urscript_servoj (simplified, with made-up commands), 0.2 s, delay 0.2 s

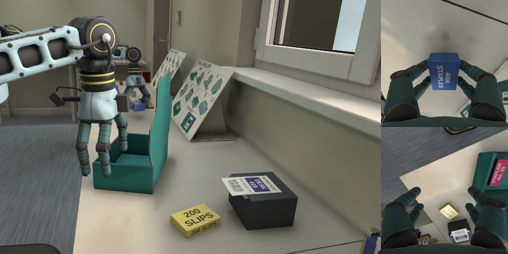R joints 74 73 -61 109 89 -100 -40, 449 -335 157, 6 4 -100, 25 97 5, 86, tips 18 -51 131, 19 51 131, -19 51 131, -19 -51 131. L joints 76 70 -79 76 94 -83 -154, 506 451 60, 5 -15 -99, 93 36 0, 44, tips 18 29 131, 19 -31 131, -19 -31 131, -19 30 131. Torso joints 551. Base. Camera 508 -879 397, 18 93 -31, 98 -17 6
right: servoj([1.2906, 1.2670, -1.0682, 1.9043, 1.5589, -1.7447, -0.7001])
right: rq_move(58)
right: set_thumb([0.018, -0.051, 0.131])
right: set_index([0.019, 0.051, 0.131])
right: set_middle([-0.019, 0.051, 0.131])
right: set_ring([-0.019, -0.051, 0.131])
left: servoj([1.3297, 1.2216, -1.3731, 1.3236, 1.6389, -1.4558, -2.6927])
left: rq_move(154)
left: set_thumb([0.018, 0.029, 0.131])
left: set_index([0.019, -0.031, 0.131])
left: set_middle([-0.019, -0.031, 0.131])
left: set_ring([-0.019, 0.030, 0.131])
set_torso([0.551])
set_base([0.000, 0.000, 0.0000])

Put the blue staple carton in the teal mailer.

right: servoj([1.2920, 1.2664, -1.0675, 1.9032, 1.5598, -1.7465, -0.7004])
right: rq_move(57)
right: set_index([0.019, 0.052, 0.131])
right: set_middle([-0.019, 0.052, 0.131])
right: set_ring([-0.019, -0.052, 0.131])
left: servoj([1.4601, 1.2085, -1.4128, 1.5609, 1.6336, -1.5085, -2.2910])
left: rq_move(188)
left: set_thumb([0.018, 0.019, 0.129])
left: set_index([0.019, -0.014, 0.127])
left: set_middle([-0.019, -0.014, 0.127])
left: set_ring([-0.019, 0.014, 0.127])
set_torso([0.550])
set_base([0.000, 0.000, -0.0001])
